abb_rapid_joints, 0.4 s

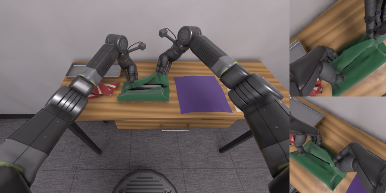R joints 74 20 -60 58 79 -79 30, 590 -72 925, -47 34 -81, 88 23 -42, 0, tips 14 44 124, 21 51 126, 3 47 126, -13 47 122, -28 48 109. L joints 65 6 -42 53 48 -93 28, 574 56 876, -54 -15 -83, -84 14 52, 50, tips 15 -14 125, 21 -79 125, 4 -80 125, -13 -80 121, -28 -81 109. Torso joints 295. Base. Head 0 50. Camera 90 0 1378, 61 0 -79, 0 -100 0
T_ROB_R: MoveAbsJ [73.8,19.6,-60.5,57.7,78.8,-78.6,30.1], vmax, fine, tool0;
T_ROB_R: g_MoveTo 0.0;
T_ROB_R: Set_thumb [14.1,43.8,124.0];
T_ROB_R: Set_index [21.4,51.2,125.9];
T_ROB_R: Set_middle [3.0,46.7,125.7];
T_ROB_R: Set_ring [-12.6,46.8,121.7];
T_ROB_R: Set_little [-27.9,48.5,109.4];
T_ROB_L: MoveAbsJ [64.9,6.2,-41.7,52.9,48.4,-93.1,27.8], vmax, fine, tool0;
T_ROB_L: g_MoveTo 50.2;
T_ROB_L: Set_thumb [15.2,-14.3,124.6];
T_ROB_L: Set_index [20.8,-79.3,125.5];
T_ROB_L: Set_middle [4.0,-79.6,125.3];
T_ROB_L: Set_ring [-12.7,-79.6,121.4];
T_ROB_L: Set_little [-27.8,-81.4,109.4];
Set_torso [294.7];
Set_base [0.0,0.0,0.0];
Set_head [0.0,50.0];

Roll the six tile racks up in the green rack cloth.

T_ROB_R: Set_thumb [19.0,70.8,110.5];
T_ROB_R: Set_index [19.5,33.5,117.8];
T_ROB_R: Set_middle [4.7,39.0,121.2];
T_ROB_R: Set_ring [-12.6,47.6,121.7];
T_ROB_R: Set_little [-27.8,49.2,109.4];
T_ROB_L: MoveAbsJ [65.0,7.0,-41.3,54.7,48.8,-94.6,28.4], vmax, fine, tool0;
T_ROB_L: g_MoveTo 50.3;
T_ROB_L: Set_thumb [15.3,-14.1,124.6];
T_ROB_L: Set_index [20.8,-79.6,125.8];
T_ROB_L: Set_middle [4.1,-79.6,125.9];
T_ROB_L: Set_ring [-12.6,-79.8,121.4];
T_ROB_L: Set_little [-27.8,-81.6,109.3];
Set_base [0.1,0.0,0.0];
